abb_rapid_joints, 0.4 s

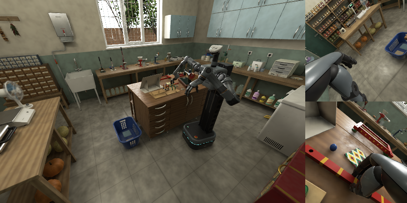R joints 20 109 -90 82 -130 13 -65, 211 -741 17, 3 1 -100, 23 -97 0, 14, tips 17 30 123, 25 60 125, 6 60 124, -14 43 56. L joints 29 64 5 127 64 -103 39, 519 314 409, 0 0 -100, -100 0 0, 96, tips 17 13 122, 29 -106 123, 6 -107 125, -18 -107 121. Torso joints 703. Base. Camera 1110 1101 895, -22 -82 -53, -96 28 -2
T_ROB_R: MoveAbsJ [20.4,109.1,-90.0,81.8,-130.4,13.4,-65.0], vmax, fine, tool0;
T_ROB_R: g_MoveTo 14.1;
T_ROB_R: Set_thumb [16.5,29.5,123.4];
T_ROB_R: Set_index [24.6,59.8,125.1];
T_ROB_R: Set_middle [5.6,60.4,124.1];
T_ROB_R: Set_ring [-13.6,43.0,56.1];
T_ROB_L: MoveAbsJ [29.0,64.3,5.0,127.2,63.8,-103.0,38.9], vmax, fine, tool0;
T_ROB_L: g_MoveTo 96.0;
T_ROB_L: Set_thumb [16.8,12.6,122.0];
T_ROB_L: Set_index [29.1,-106.0,123.5];
T_ROB_L: Set_middle [5.6,-106.9,124.6];
T_ROB_L: Set_ring [-18.0,-107.0,121.0];
Set_torso [702.5];
Set_base [0.0,0.0,0.0];

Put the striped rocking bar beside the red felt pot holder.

T_ROB_R: MoveAbsJ [20.4,109.0,-90.0,81.7,-130.4,13.4,-65.0], vmax, fine, tool0;
T_ROB_R: g_MoveTo 18.2;
T_ROB_R: Set_thumb [16.4,27.0,123.8];
T_ROB_R: Set_index [24.7,62.3,125.6];
T_ROB_R: Set_middle [5.6,62.7,124.5];
T_ROB_R: Set_ring [-13.5,43.1,56.0];
